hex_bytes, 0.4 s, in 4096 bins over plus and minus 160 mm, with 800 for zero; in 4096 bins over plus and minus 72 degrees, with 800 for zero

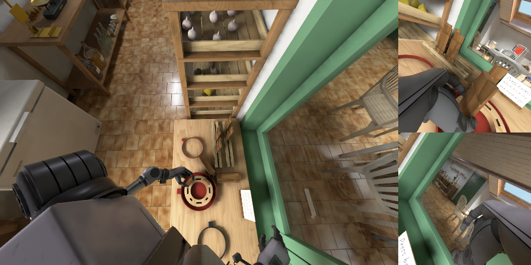R 287 663 -176, 37 88 30, 69 -47 55, 24, tips 15 20 124, 23 73 125, 5 44 75, -11 40 66, -27 38 60. L -53 826 29, 65 51 -57, -60 -13 -79, 21, tips 16 -21 124, 22 -68 125, 5 -45 63, -12 -43 55, -28 -40 51. Base. Head 43 68. Camera 918, 0 93 38, 100 0 0

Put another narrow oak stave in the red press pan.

800800800800800800BFD80080080080080080080080080080080080080080080081C8047ED800800800CED7D98B982680A755830800800800800800800800800800800800800800800
